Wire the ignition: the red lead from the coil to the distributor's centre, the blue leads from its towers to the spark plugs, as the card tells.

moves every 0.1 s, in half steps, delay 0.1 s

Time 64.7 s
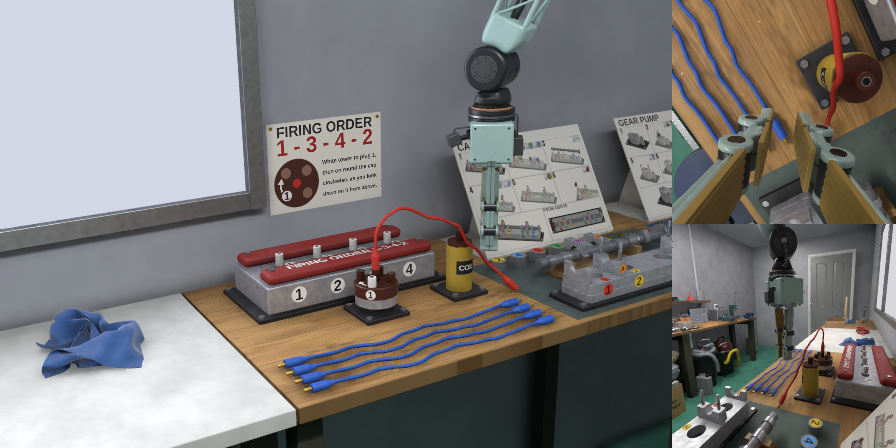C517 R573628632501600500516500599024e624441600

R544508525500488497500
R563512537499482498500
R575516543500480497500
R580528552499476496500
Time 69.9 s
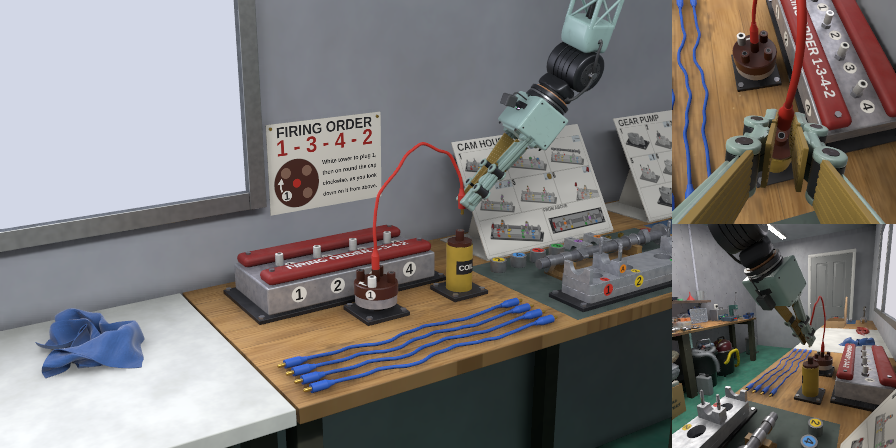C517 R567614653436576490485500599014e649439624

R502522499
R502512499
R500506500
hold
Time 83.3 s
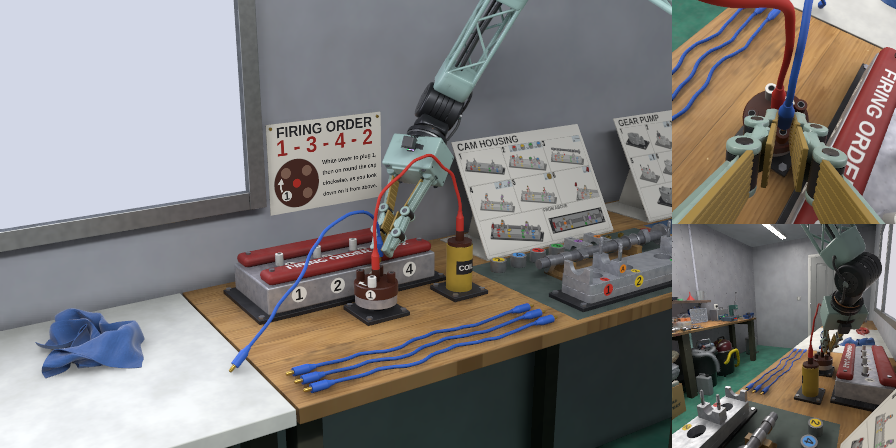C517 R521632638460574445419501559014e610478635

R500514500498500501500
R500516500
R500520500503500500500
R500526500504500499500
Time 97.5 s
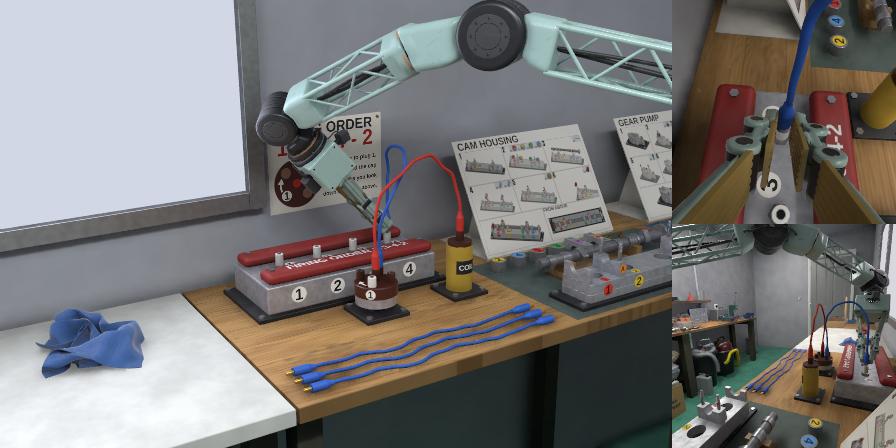C517 R520632678561574528541500409014e569527610

R500534500496500508500
R500534500
R500534500
hold
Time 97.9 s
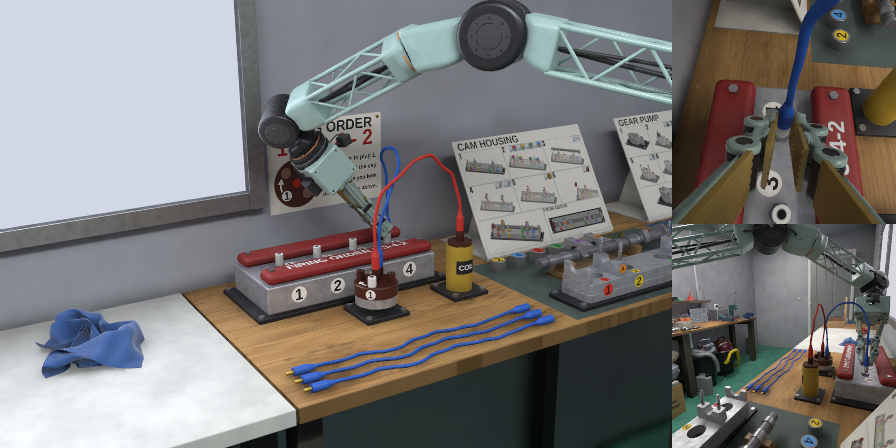C517 R520634678560575527541500409014e569527610

hold
R500532500
R500516500497500502500
R500500500499500498500
R500496500
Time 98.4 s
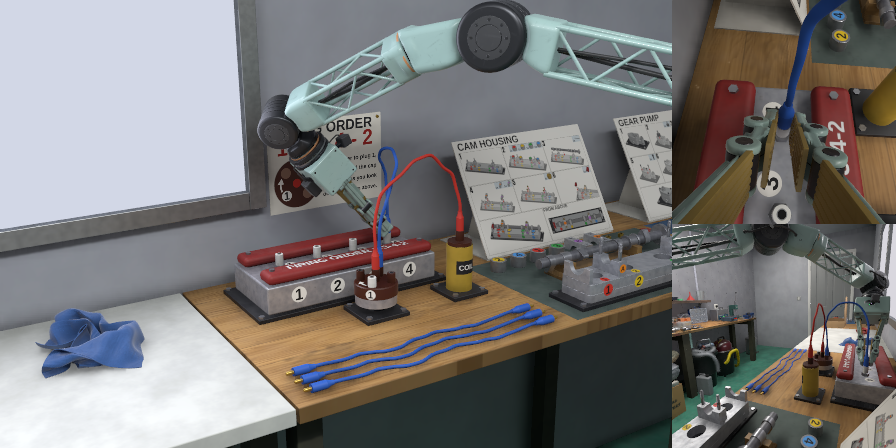C517 R520634678560575527541500409014e569527610

R499496498500500500500
hold
hold
R499496498500500497510
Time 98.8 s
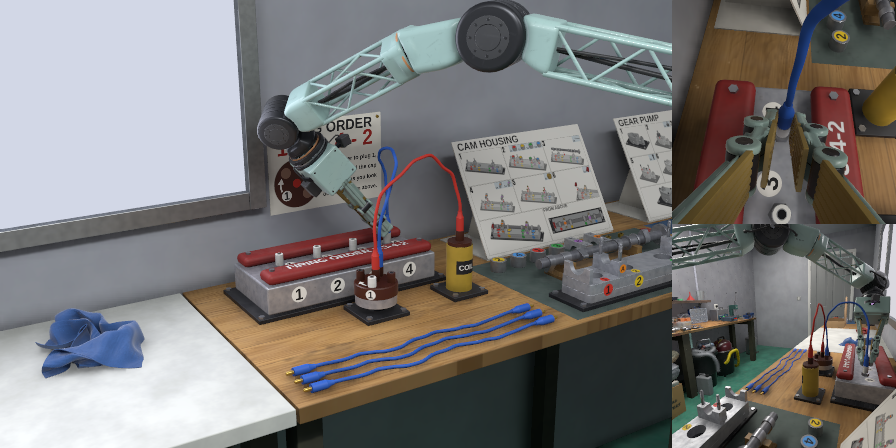C517 R520634678560575527541500409014e569527610

hold
R499496498500500500500
hold
hold
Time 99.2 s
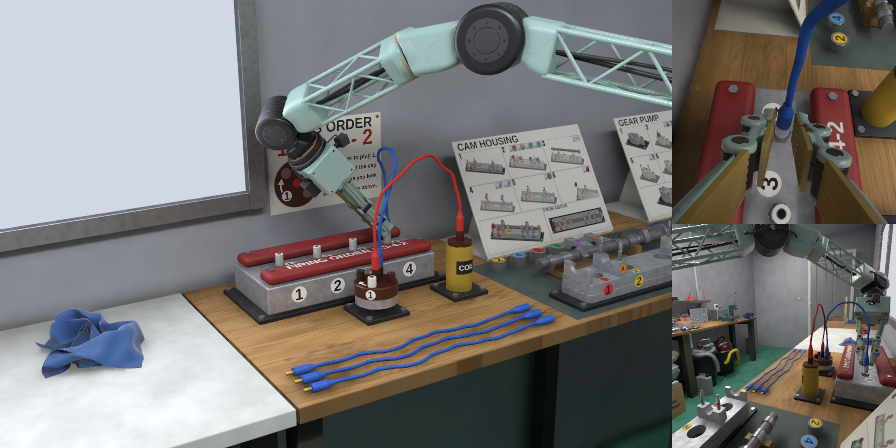C517 R520633678561574527541500409025e569528610

hold
hold
hold
R485484494
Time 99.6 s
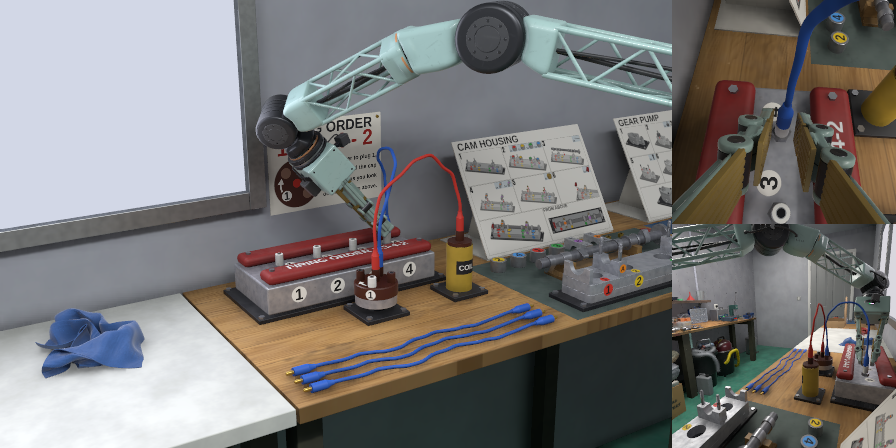C517 R520633678561575527541500409024e569527610

R468468484
R446466468498500507500
R432478456496498511500
R422498441492498516500
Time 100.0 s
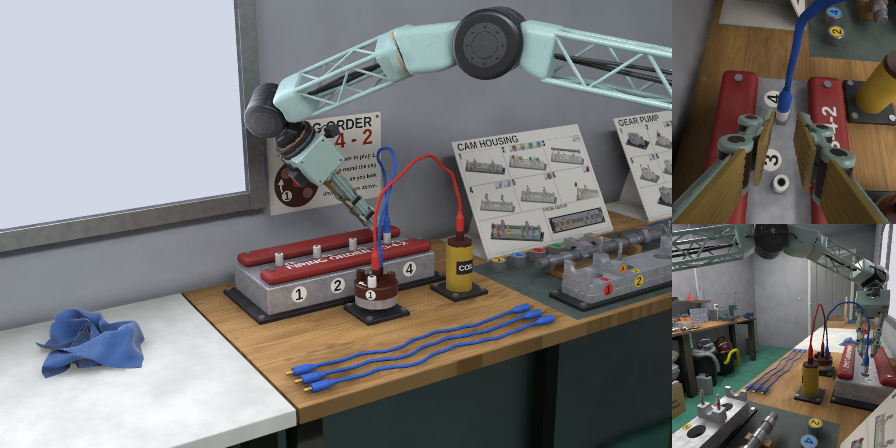C517 R512627673558577526541500409024e567530607

R421518429488496524504
R433526418486496531500
R447522410485496536500
R463518408482494539500
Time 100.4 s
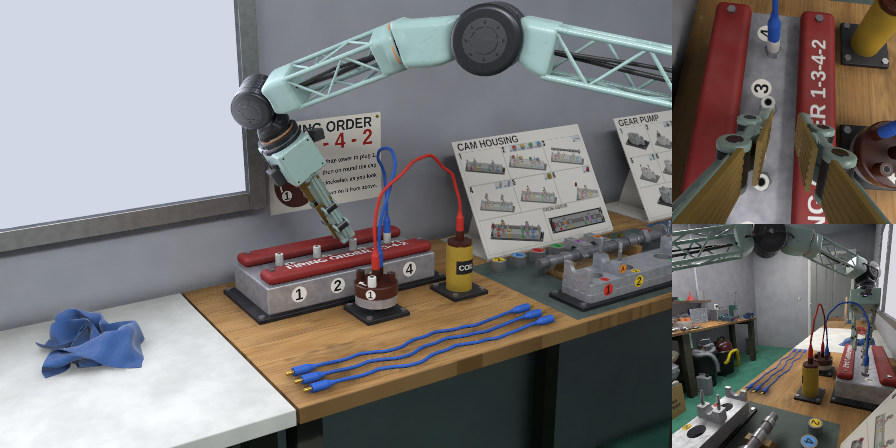C517 R497631658544587521543500410028e565527601

R477510407479494539500
R489502406477494540500
R495500404477494540500
R503496405476494538500
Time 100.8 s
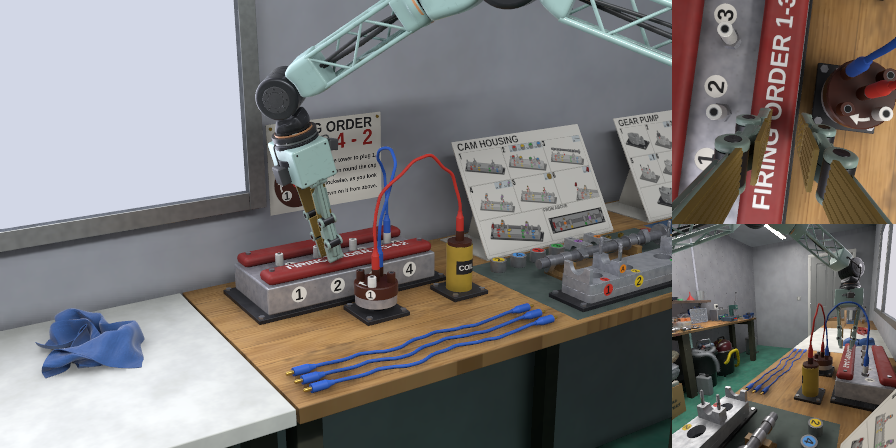C517 R492634638520597512548501412028e573500594

R506496405476494538500
R509496406475494537500
R511494406474494535500
R509496410474494532500
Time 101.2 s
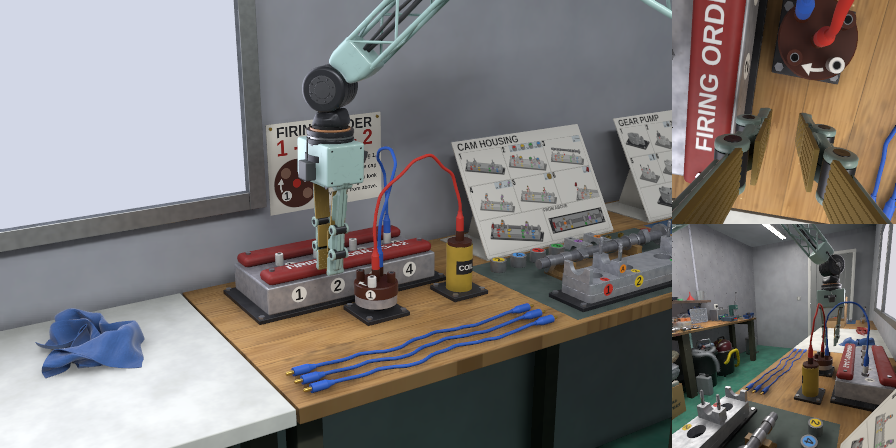C517 R493633617494600498552502415028e584477589

R507498414477496530500
R502502420479496526500
R503506428481498522500
R501508432482498519500
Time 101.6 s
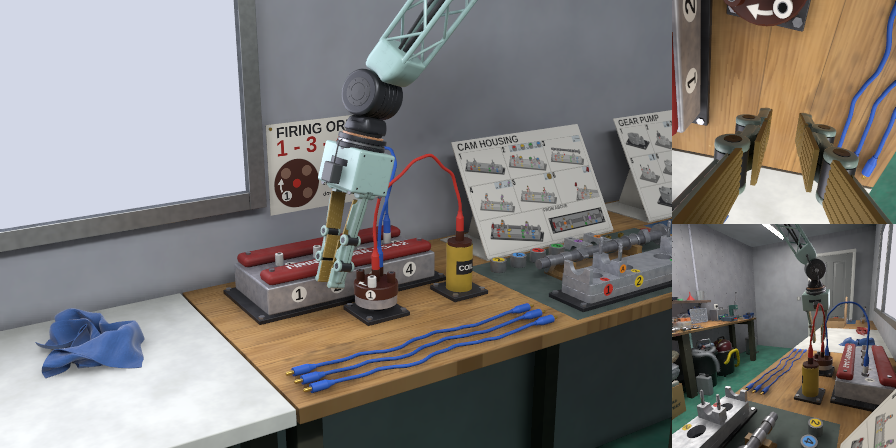C517 R494633599474595485554502416028e591466586

R502506433483498518500
R500508437485500516500
R501508439486500515500
R501510439486498515500
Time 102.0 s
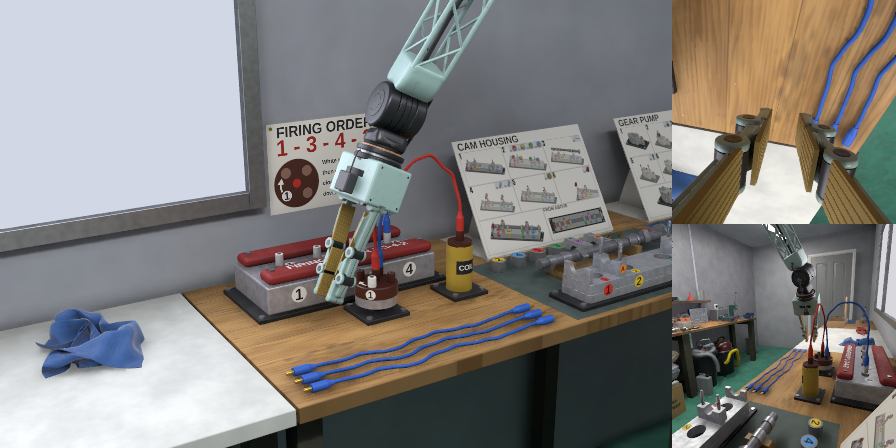C517 R494635585462589476554501416028e592464584

R501510439486498515500
R501512442488498517500
R501512439488498517500
R499516433486500518500
